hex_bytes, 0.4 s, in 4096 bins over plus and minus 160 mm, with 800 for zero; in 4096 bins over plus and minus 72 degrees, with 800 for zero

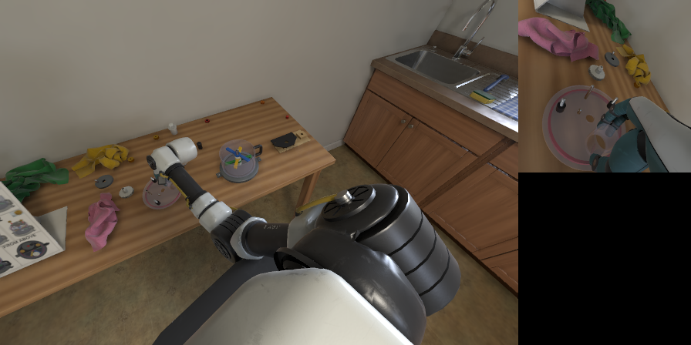R -340 632 435, 1 100 0, -96 1 27, 33, tips 16 23 124, 24 71 126, 5 70 125, -10 43 56, -22 42 51. Base. Head -43 53. Camera 691, 0 79 61, 100 0 0

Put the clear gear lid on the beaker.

7CA81D825803806800CEC8008008007FD7F47F48008008008008008008008008008197F3800800800
